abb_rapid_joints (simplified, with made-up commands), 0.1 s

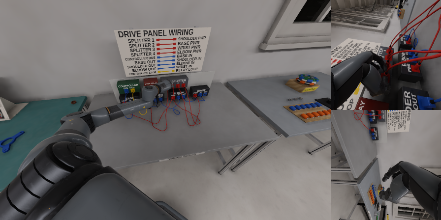R joints -31 75 28 137 45 -37 -16, 523 -392 283, 66 -41 -63, 64 75 19, 17, tips 16 23 123, 26 69 125, 6 44 75, -13 40 67. L joints 23 63 -36 86 -21 -15 48, 724 382 149, 70 37 -61, -68 59 -43, 1, tips 15 -35 107, 25 -59 109, 6 -45 63, -14 -43 56. Torso joints 688. Base. Head 30 44. Camera 121 42 597, 62 36 -70, 50 -86 0
T_ROB_R: MoveAbsJ [-31.5,74.5,28.4,137.5,44.9,-37.0,-15.5], v10, fine, tool0;
T_ROB_R: g_MoveTo 16.6;
T_ROB_R: Set_thumb [16.3,23.5,123.4];
T_ROB_R: Set_index [25.5,69.0,125.2];
T_ROB_R: Set_middle [5.6,44.0,74.8];
T_ROB_R: Set_ring [-13.1,40.1,66.7];
T_ROB_L: MoveAbsJ [23.1,62.7,-36.3,85.8,-21.3,-15.0,47.8], v10, fine, tool0;
T_ROB_L: g_MoveTo 0.7;
T_ROB_L: Set_thumb [14.9,-34.8,107.0];
T_ROB_L: Set_index [25.0,-59.2,109.3];
T_ROB_L: Set_middle [5.6,-44.9,63.2];
T_ROB_L: Set_ring [-13.6,-43.3,56.2];
Set_torso [688.1];
Set_base [0.0,0.0,0.0];
Set_head [30.2,44.0];

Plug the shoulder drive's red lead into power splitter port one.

T_ROB_R: g_MoveTo 16.7;
T_ROB_R: Set_thumb [16.5,23.6,123.4];
T_ROB_R: Set_index [25.6,68.9,125.2];
T_ROB_R: Set_ring [-13.2,40.1,66.8];
T_ROB_L: MoveAbsJ [22.4,63.4,-36.3,87.6,-21.1,-16.0,48.0], v80, fine, tool0;
T_ROB_L: g_MoveTo 4.3;
T_ROB_L: Set_thumb [15.9,-31.7,107.0];
T_ROB_L: Set_index [25.0,-61.2,109.4];
T_ROB_L: Set_middle [5.6,-44.9,63.1];
T_ROB_L: Set_ring [-13.5,-43.3,56.1];
Set_base [-0.3,0.1,0.0];
Set_head [30.0,44.0];
